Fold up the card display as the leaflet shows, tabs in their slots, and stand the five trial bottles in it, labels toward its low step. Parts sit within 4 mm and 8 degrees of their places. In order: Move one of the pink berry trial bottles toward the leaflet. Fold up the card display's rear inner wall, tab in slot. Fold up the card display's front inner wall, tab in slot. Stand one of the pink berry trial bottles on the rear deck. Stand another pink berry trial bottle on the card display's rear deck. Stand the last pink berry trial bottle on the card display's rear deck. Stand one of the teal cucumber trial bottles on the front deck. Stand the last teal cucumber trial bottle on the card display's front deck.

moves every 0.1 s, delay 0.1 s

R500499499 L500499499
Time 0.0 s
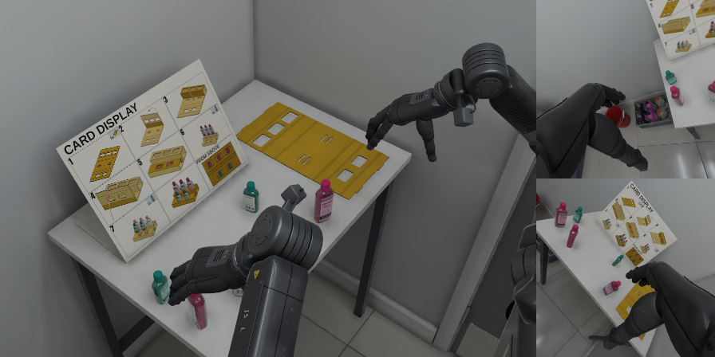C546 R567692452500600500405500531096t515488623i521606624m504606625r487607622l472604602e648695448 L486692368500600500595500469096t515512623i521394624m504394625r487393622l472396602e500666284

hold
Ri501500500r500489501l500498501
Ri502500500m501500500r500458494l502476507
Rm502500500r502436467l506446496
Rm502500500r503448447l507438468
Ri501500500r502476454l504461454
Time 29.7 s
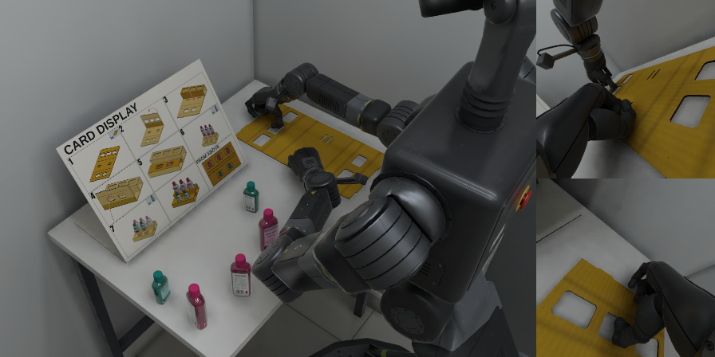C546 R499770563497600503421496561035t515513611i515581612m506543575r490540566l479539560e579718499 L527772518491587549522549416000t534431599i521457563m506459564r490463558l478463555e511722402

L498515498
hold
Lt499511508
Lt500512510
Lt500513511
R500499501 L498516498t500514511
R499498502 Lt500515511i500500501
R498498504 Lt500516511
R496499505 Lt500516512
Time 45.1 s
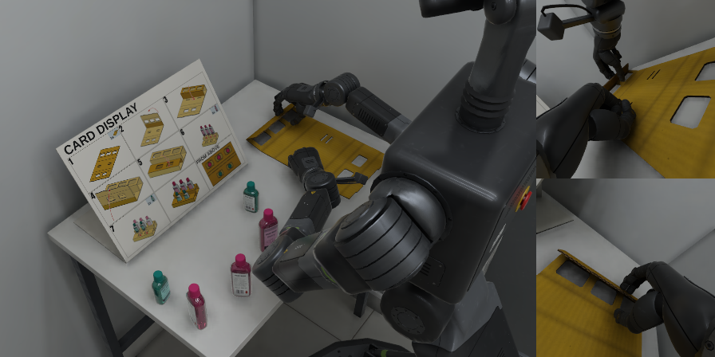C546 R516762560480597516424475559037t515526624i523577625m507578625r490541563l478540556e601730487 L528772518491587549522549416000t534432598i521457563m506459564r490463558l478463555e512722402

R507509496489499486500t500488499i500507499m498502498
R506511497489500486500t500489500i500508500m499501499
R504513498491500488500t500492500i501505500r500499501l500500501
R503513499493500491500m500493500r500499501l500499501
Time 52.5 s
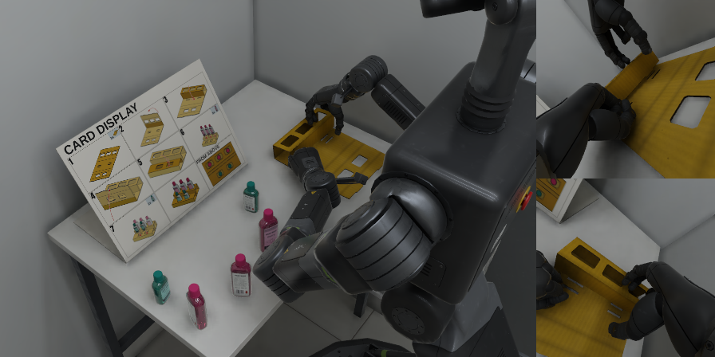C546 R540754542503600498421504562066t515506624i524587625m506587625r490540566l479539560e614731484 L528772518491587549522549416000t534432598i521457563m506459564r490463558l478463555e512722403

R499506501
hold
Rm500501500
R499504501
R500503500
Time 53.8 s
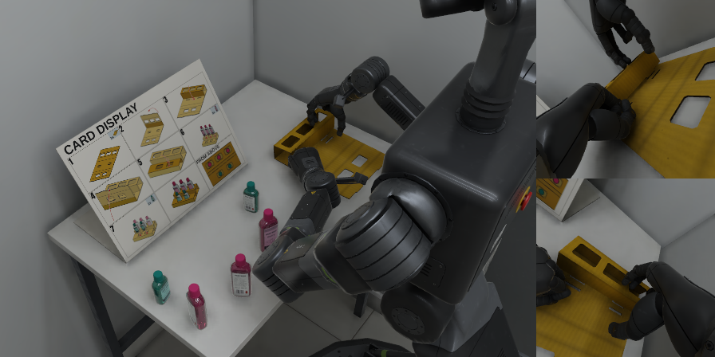C546 R541753541503600498421504562067t515506624i524587625m506589625r490540566l479539560e615732483 L528772518491587549522549416000t534432598i521457563m506459564r490463558l478463555e511722402

R500505500
R500505500m500496501
R500505500
hold
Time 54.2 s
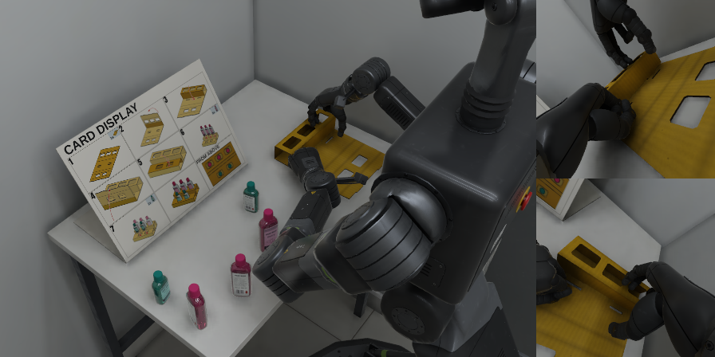C546 R541754541503600498421504562066t515506624i524587625m506587626r490540566l479539560e615732482 L528772518491587549522549416000t534432597i521457563m506459564r490463558l478463555e511722402

R499504501
Rm500497500
hold
hold
R498505502m500497499
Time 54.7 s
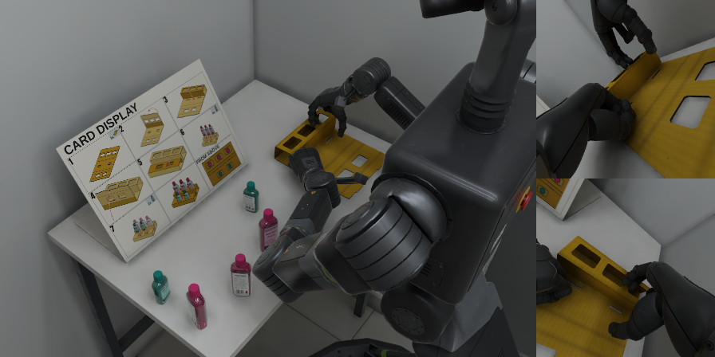C546 R541754540503600498421504562066t515506624i524587625m506587626r490540566l479539560e615732482 L528772518491587549522549416000t534432597i521457563m506459564r490463558l478463555e511722403

hold
R497505502
Rm500499500
Rm500499501
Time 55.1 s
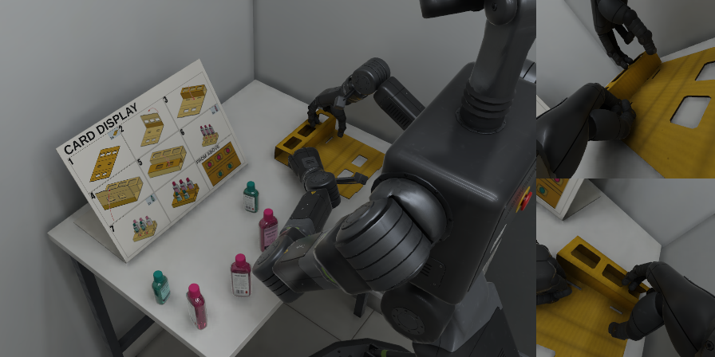C546 R541754541503600498421504562065t515506624i524587625m506586625r490540566l479539560e615732482 L528772518491587549522549416000t534432597i521457563m506459564r490463558l478463555e512722402

R498504502
Rm500500501
hold
Rm500502501
R498504502
R497505502m500503501
R496505503
R496505503m500504501
hold
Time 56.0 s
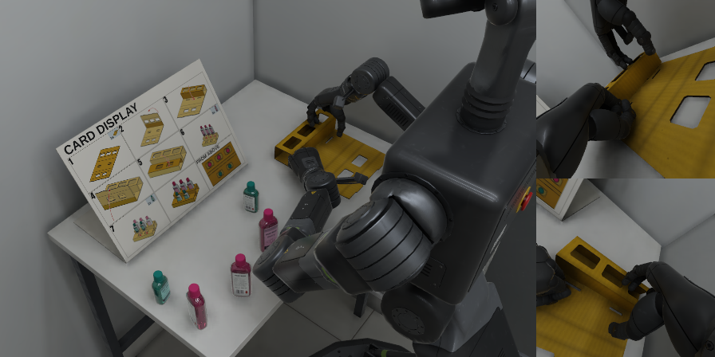C546 R541754541503600498421504562065t515506624i524587625m506585625r490540566l479539560e615732483 L528772518491587549522549416000t534432597i521457563m506459564r490463558l478463555e512722403

Rm500505501
Rm500505502
Rm500505502
Rm500505502
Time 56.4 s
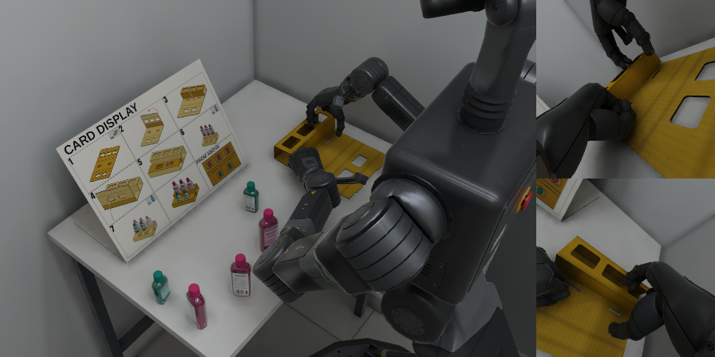C546 R540754541503600498421504562065t515506624i524587625m506586625r490540566l479539560e614732483 L528772518491587549522549416000t534432597i521457563m506459564r490463558l478463555e512722403

Rm500505501
hold
hold
hold
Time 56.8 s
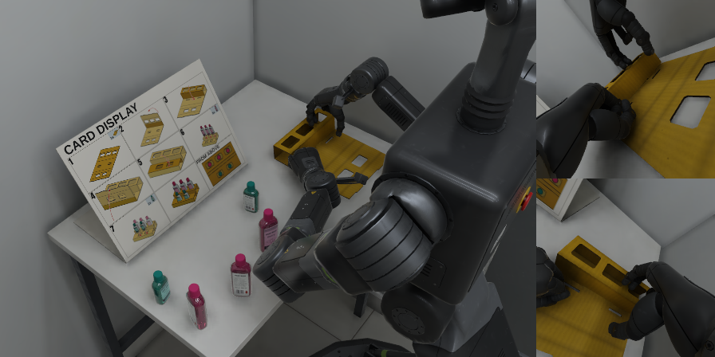C546 R540754541503600498421504562066t515506624i524587625m506588625r490540566l479539560e614732483 L528772518491587549522549416000t534432597i521457563m506459564r490463558l478463555e512722403

hold
hold
R499505501
R500505500m500502501
R501505499
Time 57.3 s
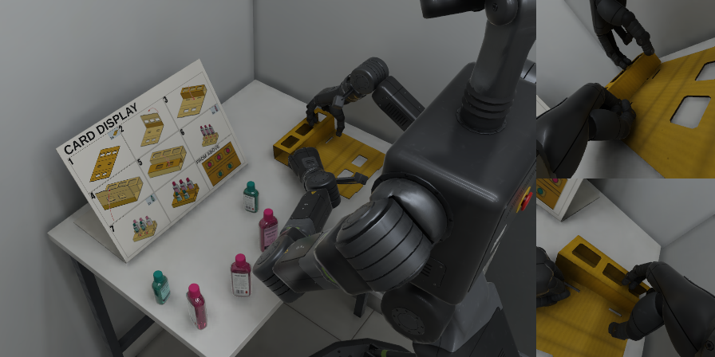C546 R540754541503600498421504562067t515506624i524587625m506589625r490540566l479539560e614732483 L528772518491587549522549416000t534432597i521457563m506459564r490463558l478463555e512722403

R502505499
Rm500499501
hold
Rm500496500
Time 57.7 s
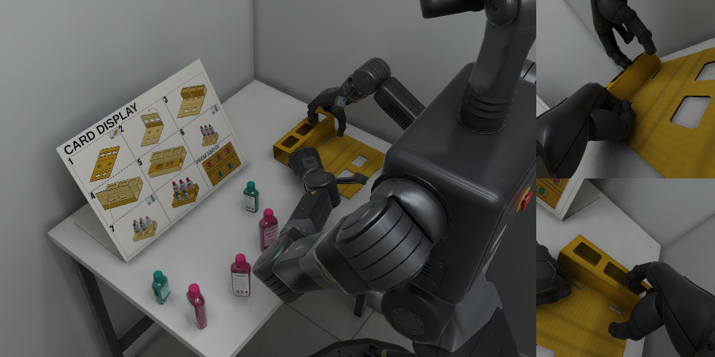C546 R541754541503600498421503562068t515506624i524587625m506592626r490540566l479539560e615732482 L528772518491587549522549416000t534432597i521457563m506459564r490463558l478463555e512722403

Rm500495500
Rm500494500
hold
Rm500495500
